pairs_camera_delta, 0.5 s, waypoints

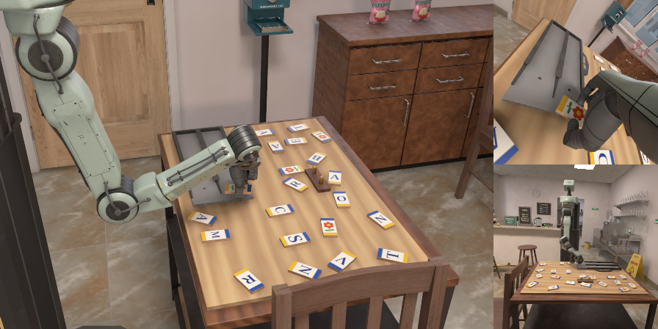R -19 76 1578, -1 85 53, 7 -53 85, 19, tips 22 30 129, 23 81 130, 8 54 76, -14 52 68. Base. Camera 944, 1 -85 -52

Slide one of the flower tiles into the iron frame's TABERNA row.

position x=-8 y=-1 z=+20 rotation rx=+0.1 ry=-15.8 rz=-8.8 grip=-15 thumb thumb_x=+1 thumb_y=+5 thumb_z=-2 index index_x=+1 index_y=-7 index_z=-2 middle middle_x=+0 middle_y=+0 middle_z=+0 ring ring_x=+0 ring_y=+0 ring_z=+0 | base forward=+0 left=+0 turn_left=+0.0
